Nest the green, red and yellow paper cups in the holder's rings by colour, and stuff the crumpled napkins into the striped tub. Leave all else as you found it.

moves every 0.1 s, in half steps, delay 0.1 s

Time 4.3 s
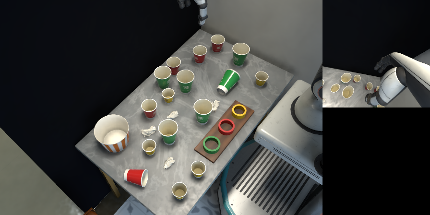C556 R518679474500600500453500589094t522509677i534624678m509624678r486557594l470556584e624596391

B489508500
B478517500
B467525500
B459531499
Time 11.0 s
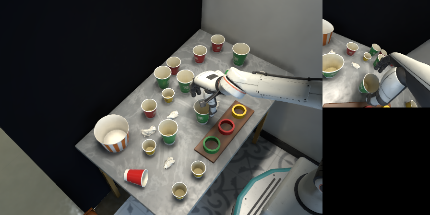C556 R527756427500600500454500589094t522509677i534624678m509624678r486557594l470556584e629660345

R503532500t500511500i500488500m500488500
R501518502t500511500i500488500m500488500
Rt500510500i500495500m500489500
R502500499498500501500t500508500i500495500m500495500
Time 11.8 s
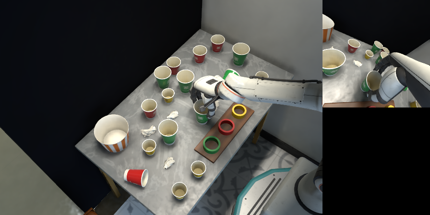C556 R527762427500600500454500589070t522519677i534610678m509610678r486557592l470556583e628660346

R507456468500518500500t500503500m500498500r500501497l500500498
R511436447500528500500
R515432433499534498500i500498500m500498500
R516444428499538498500
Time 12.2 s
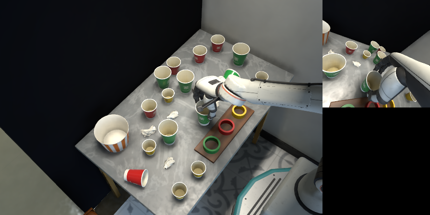C556 R529752418499600500470499595068t522520677i534610678m509609678r486558589l469556581e635660342

R515464423499538498500
R515490415497538497500
R517510414496536498500
R514522432496530498500
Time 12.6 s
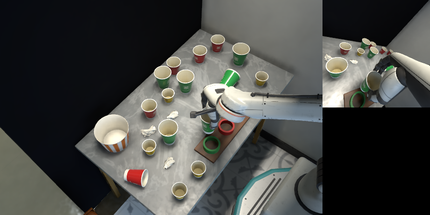C556 R532746402499600501498499600068t522520677i534609678m509609678r486558589l469556581e637661343

R510522456497524497500
R506516479
R502506493496504498500
hold
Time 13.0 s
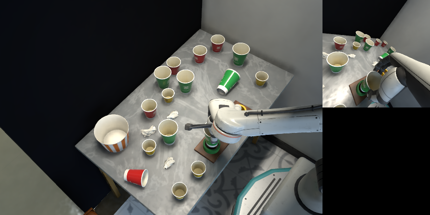C556 R534749393499600501512499599068t522520677i534609678m509609678r486558589l469556581e635660344

hold
R501514502
R503530500502498499500
R503538500
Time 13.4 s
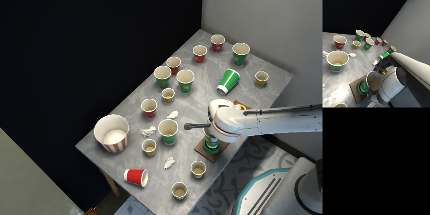C556 R534752393500600500512500599067t522520677i534609678m509609678r486558589l469556581e634660344

R501534502501500502500
R501520502
R501506502
hold
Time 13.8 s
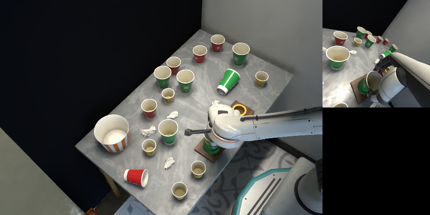C556 R534758393500600501512499599067t522520677i534609678m509609678r486558589l469556581e632660344

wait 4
R501498502
hold
hold
Rt500503500i500498500m500498499
Ri500499500
R500498500t500501500m500499500
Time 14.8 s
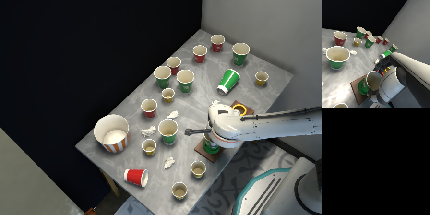C556 R534758394500600501512499599066t522520677i534608678m509608678r486558589l469556581e633660344

Rt500499500i500501500m500501501
Rt500498500i500502500m500502501
Rt500497500i500503500m500503500
R503498500t500497500i500503500m500503500
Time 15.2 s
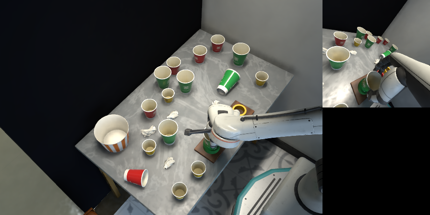C556 R534758393500600501512499599070t522518677i534610678m509610679r486558589l469556581e632660344

Rt500494500i500507500m500507500r500500501l500500501
Rt500490500i500512500m500512500r500500503l500500502
Ri500511500m500512499
Rt500496500m500507499r500500503l501500502
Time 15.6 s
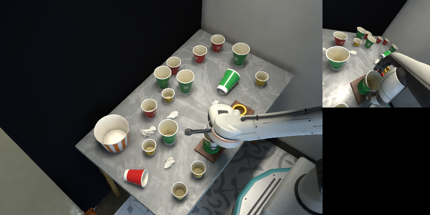C556 R534757393500600501512499599091t521509677i534622678m509622678r486558591l469556582e633660344

R500498500r500499502l501500502
R501490502
R503468503
R506446513500498500500
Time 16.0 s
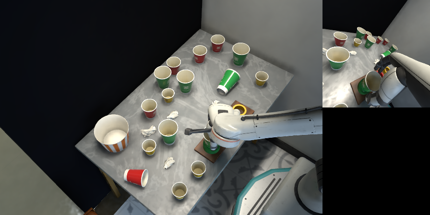C556 R534755394500600501512499599094t521509677i534624678m509624678r486557593l470556584e634660344

R514430535500494500500
R525432562500492500500
R533456584500494500500
R537482599500494500500
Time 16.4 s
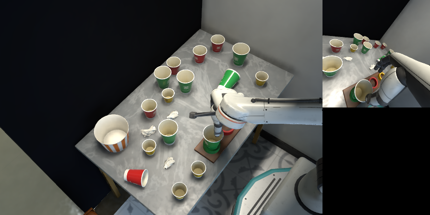C556 R540742408500600500507500600094t521509677i534624678m509624678r486557593l470556584e639661341

R538502603503494500500
R540508605503496500500
R538510603503496500500
R538508603503496500500
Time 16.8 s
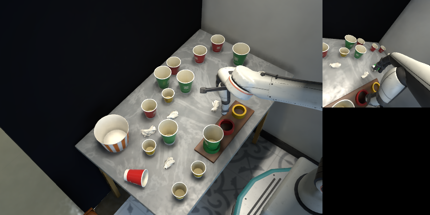C556 R547743428500600499503501600094t521509677i534624678m509624678r486557593l470556584e637661340

R540510602503496500500
R540510605506496501500
R540510605506496501500
R538510603503496500500
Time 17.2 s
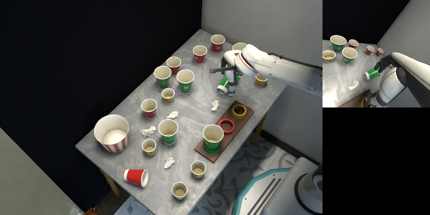C556 R555745450500600499499501600094t521509677i534624678m509624678r486557593l470556584e630660343

R540510605503496500500
R540510605503496500500
R538510603504496499500
R538510603504496499500
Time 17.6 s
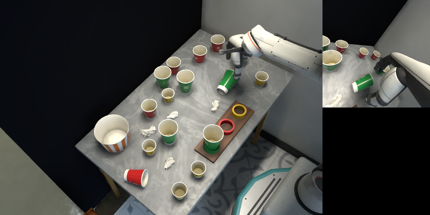C556 R564747473500600499495501600094t521509677i534624678m509624678r486557593l470556584e623661354

R538510603503496500500
R540510602504496502500
R540510605504496502500
R536514597503496500500
